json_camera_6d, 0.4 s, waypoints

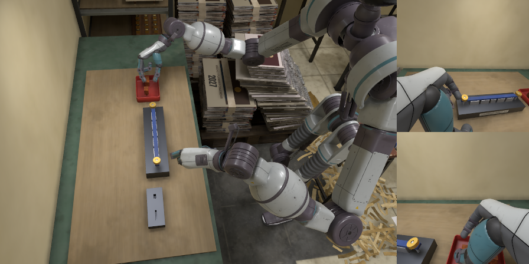R -223 -247 1439, 0 97 26, -100 2 -9, 14, tips 22 34 153, 23 83 155, 9 55 83. L -29 74 1103, -17 -2 99, 98 -14 17, 38, tips 22 -18 143, 22 -98 145, 9 -54 93. Camera 1126, 6 -60 -80
{"right": {"position": [-0.223, -0.247, 1.439], "rotation": [0.095, 0.260, -0.961, -0.996, 0.020, -0.093], "gripper": 0.014, "thumb": [0.022, 0.034, 0.153], "index": [0.023, 0.083, 0.155], "middle": [0.009, 0.055, 0.083]}, "left": {"position": [-0.029, 0.074, 1.103], "rotation": [-0.133, -0.990, -0.043, 0.977, -0.138, 0.165], "gripper": 0.038, "thumb": [0.022, -0.018, 0.143], "index": [0.022, -0.098, 0.145], "middle": [0.009, -0.054, 0.093]}}

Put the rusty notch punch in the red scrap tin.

{"right": {"position": [-0.139, -0.287, 1.403], "rotation": [0.082, 0.253, -0.964, -0.997, 0.019, -0.080], "gripper": 0.038, "thumb": [0.022, 0.018, 0.153], "index": [0.021, 0.099, 0.155], "middle": [0.009, 0.055, 0.093]}, "left": {"position": [-0.028, 0.073, 1.102], "rotation": [-0.133, -0.990, -0.042, 0.976, -0.138, 0.166], "gripper": 0.038, "thumb": [0.022, -0.018, 0.143], "index": [0.022, -0.098, 0.145], "middle": [0.009, -0.054, 0.093]}}
